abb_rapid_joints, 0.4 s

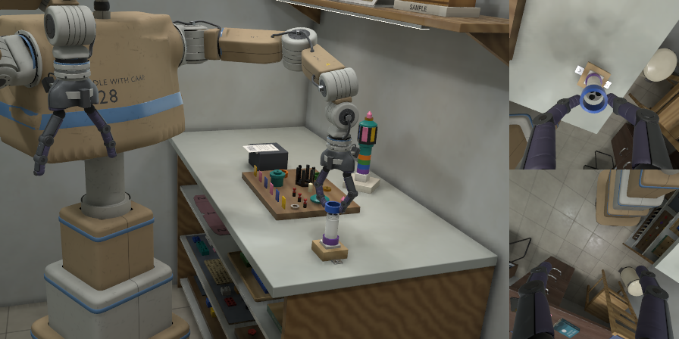R joints 135 40 -105 124 -83 35 81, 313 -264 354, 0 0 -100, 0 100 0, 126, tips 0 -74 146, 0 74 147. L joints 96 32 -114 66 -71 12 -54, 478 349 139, 1 0 -100, 100 1 1, 35, tips 0 26 146, 0 -26 146. Torso joints 536. Base. Camera 1197 -803 701, -61 72 -34, 75 66 5
T_ROB_R: MoveAbsJ [134.8,40.1,-105.4,123.5,-83.4,35.1,80.9], vmax, fine, tool0;
T_ROB_R: g_MoveTo 126.1;
T_ROB_R: Set_thumb [0.0,-74.4,146.1];
T_ROB_R: Set_index [0.0,73.6,146.7];
T_ROB_L: MoveAbsJ [95.6,32.0,-113.7,66.2,-71.2,11.5,-54.0], vmax, fine, tool0;
T_ROB_L: g_MoveTo 35.0;
T_ROB_L: Set_thumb [0.0,25.5,146.1];
T_ROB_L: Set_index [0.0,-26.1,146.3];
Set_torso [535.8];
Set_base [0.0,0.0,0.0];

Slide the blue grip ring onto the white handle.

T_ROB_L: MoveAbsJ [93.1,31.4,-114.2,64.4,-69.1,10.9,-54.7], vmax, fine, tool0;
T_ROB_L: g_MoveTo 20.4;
T_ROB_L: Set_thumb [0.0,12.7,142.3];
T_ROB_L: Set_index [0.0,-6.5,140.0];
Set_base [0.2,-0.1,0.0];
